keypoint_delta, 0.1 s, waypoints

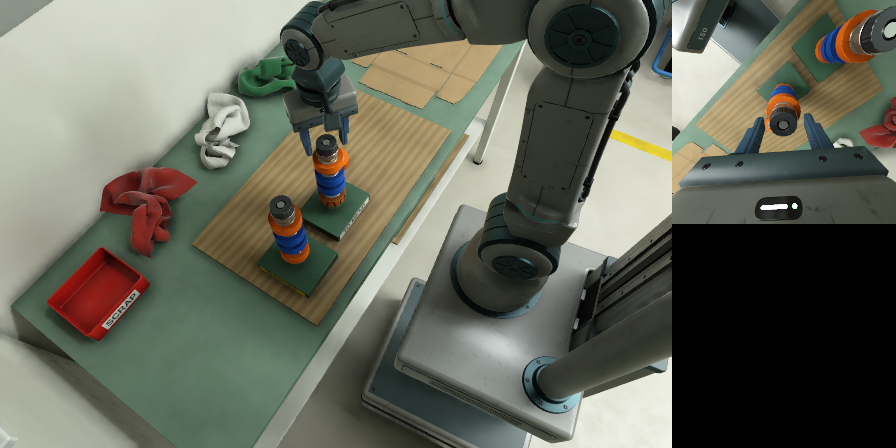R -55 631 524, 0 100 0, -94 0 -34, 56. Base. Camera 1693, -5 87 49, 100 6 0

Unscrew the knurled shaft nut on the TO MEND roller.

R500499500451501483548500517 B500500501
